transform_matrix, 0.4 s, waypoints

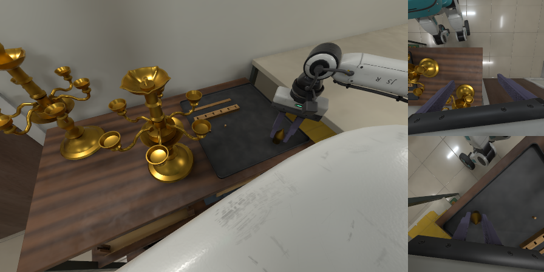R 292 -445 39, 0 0 -100, 86 52 0, 33. L 450 260 324, 0 0 -100, 0 100 0, 128. Base. Head -32 52. Camera 134 -40 476, 53 -33 -78, -53 -85 0
right matrix: -0.516 0.857 -0.004 0.292 0.857 0.516 -0.001 -0.445 0.001 -0.004 -1.000 0.039; gripper: 0.033
left matrix: -1.000 -0.002 0.000 0.450 -0.002 1.000 -0.001 0.260 0.000 -0.001 -1.000 0.324; gripper: 0.128
base: 0.000 0.000 0.000
head: -0.558 0.900

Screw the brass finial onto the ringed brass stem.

right matrix: -0.514 0.857 -0.002 0.292 0.857 0.514 -0.005 -0.445 -0.003 -0.005 -1.000 0.059; gripper: 0.023
left matrix: -1.000 -0.002 0.000 0.449 -0.002 1.000 -0.001 0.260 0.000 -0.001 -1.000 0.323
base: 0.000 0.000 -0.001
head: -0.557 0.900
